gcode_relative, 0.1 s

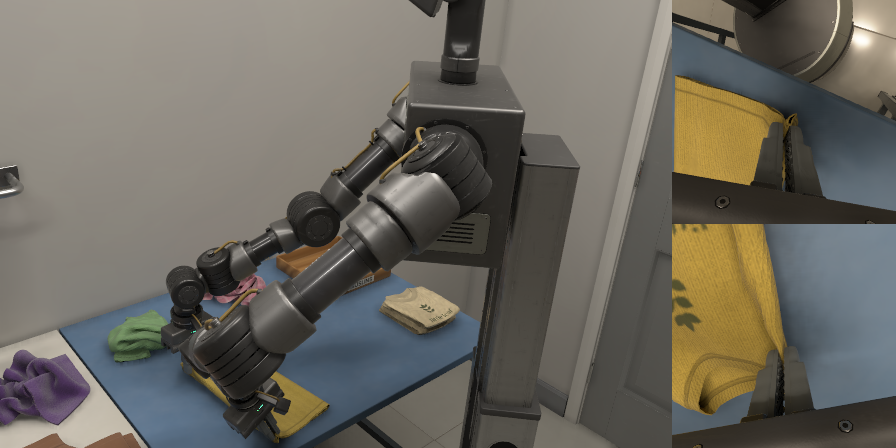R 572 -22 830, 0 0 -100, 60 80 0, 4. L 349 152 828, -29 -31 -91, 53 74 -42, 5. Base. Camera 135 1158 1755, 9 -91 -41, -99 -12 4

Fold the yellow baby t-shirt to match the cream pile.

T1 G91 G1 X0.9 Y0.9 Z0.8 A0.0 B0.0 C0.0 S21.6
T2 G91 G1 X-0.2 Y0.9 Z0.8 A0.3 B0.2 C0.5 S21.8
